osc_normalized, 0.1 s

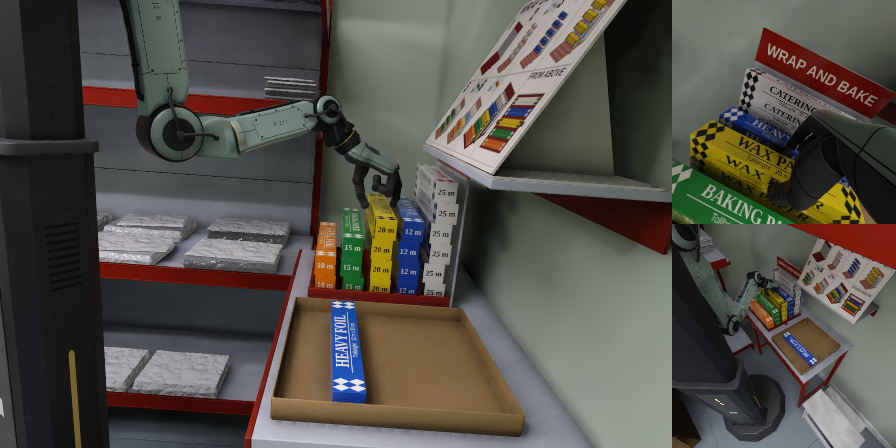R 593 -175 982, 24 3 -97, 60 -79 12, 31, tips 19 23 149, 20 92 150, 8 54 76, -13 51 69. Base. Camera -382 -790 1210, 77 59 -25, 62 -78 7

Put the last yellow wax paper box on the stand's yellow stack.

[-0.013, -0.007, 0.035, 0.000, 0.000, 0.000, 0.37, 0.000, 0.000, 0.000, 0.000, 0.000, 0.000, 0.000, 0.002, 0.009, 0.000, 0.001, 0.009, 0.000, 0.000, 0.000]
